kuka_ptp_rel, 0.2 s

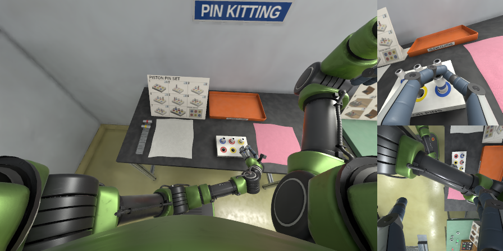R joints 28 84 123 20 115 -14, 235 -345 1501, 0 0 -100, 100 0 0, 126, tips 0 -75 146, 12 74 147, -12 74 147. L joints -77 21 72 -44 -43 138, 395 -352 949, 95 -3 -32, -15 -93 -34, 2, tips 0 12 145, 12 4 141, -12 -19 146. Torso joints 663. Base. Head 0 57. Camera 103 -3 1655, 54 0 -84, 0 -100 0

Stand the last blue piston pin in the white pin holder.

L: PTP_REL {A1 0.27, A2 -0.31, A3 -0.65, A4 -0.45, A5 1.48, A6 1.59}
L: GRIP(0.0)
